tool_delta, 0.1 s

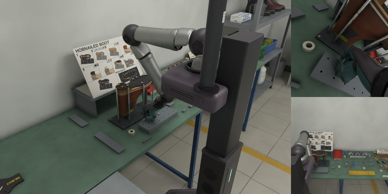R 13 815 1159, -2 100 2, -73 -3 69, 2, tips 17 34 106, 19 57 107, 6 44 73, -10 40 65, -21 39 59. Base. Camera 846, 0 49 87, 100 0 0

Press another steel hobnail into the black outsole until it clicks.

R500500500500500500498t501503499i501496498m500500497r500500498l500500498
